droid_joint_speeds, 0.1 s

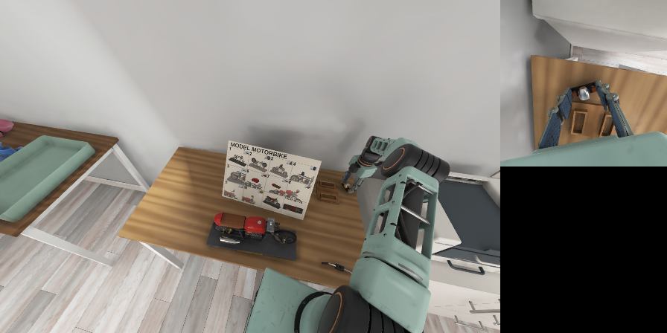R joints 14 77 11 49 -14 55 52, 683 -110 38, -1 0 -100, -82 -57 1, 53. Torso joints 451. Base. Camera -7 165 804, 60 25 -76, 38 -92 0

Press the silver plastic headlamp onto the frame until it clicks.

[0.08, -0.76, 0.09, 1.48, -0.19, -0.67, -0.51, 0.71, 0.000, 0.000, 0.000, 0.00]
